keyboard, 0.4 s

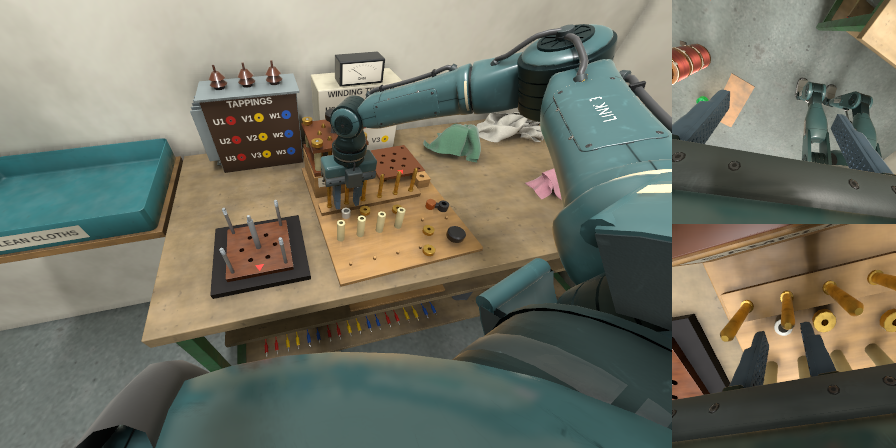R 26 454 487, -1 100 -1, 96 1 28, 36. L -468 201 1, 0 100 0, 87 0 50, 110. Base. Head -30 48. Camera 514, 0 74 67, 100 0 0

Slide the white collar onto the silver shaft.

R> a1 f8
